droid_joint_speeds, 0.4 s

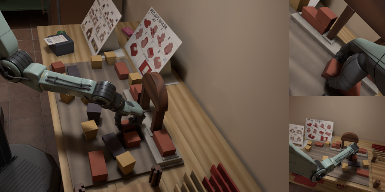R joints -10 16 78 27 -68 -49, 619 193 54, 0 0 -100, 58 81 0, 49, tips 20 22 149, 31 90 150, 8 90 150, -13 48 76. Torso joints 765. Base. Camera 941 -586 926, -25 73 -64, 90 41 12

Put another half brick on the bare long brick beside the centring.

[0.01, 0.01, 0.36, -0.05, -0.34, 0.17, 0.71, 0.000, 0.005, -0.002, 0.000, -0.008, -0.002, -0.001, -0.007, -0.001, 0.000, 0.001, -0.010, 0.000, 0.000, 0.000, 0.000]
